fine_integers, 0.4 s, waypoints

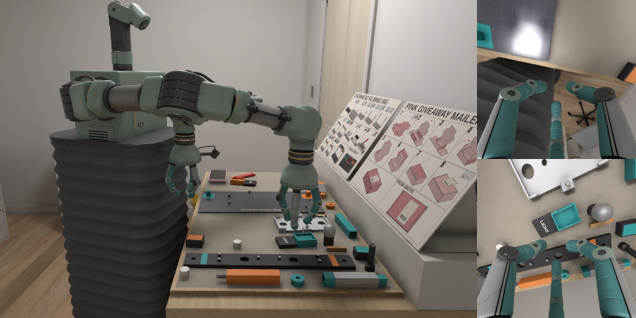R 631 -190 99, -1 1 -100, 86 -51 -1, 36, tips 0 -26 147, 22 13 146, -23 13 147. L 284 -92 98, 0 0 -100, 86 -51 0, 35, tips 0 26 147, 22 -13 147, -22 -13 147. Base. Camera 709 -974 455, -27 93 -25, 96 29 1
63094,-18995,9894,-27217,-15528,36,3618,0,-2644,14707,2219,1338,14642,-2255,1278,14661,28367,-9169,9823,-27298,-15520,41,3542,0,2579,14682,2236,-1323,14663,-2195,-1270,14661,0,0,0

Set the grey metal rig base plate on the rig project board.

63103,-18979,9891,-27219,-15531,37,3601,0,-2628,14703,2234,1336,14637,-2269,1276,14656,28377,-9159,9829,-27301,-15521,41,3557,0,2576,14686,2177,-1378,14627,-2206,-1293,14676,-2,4,1062
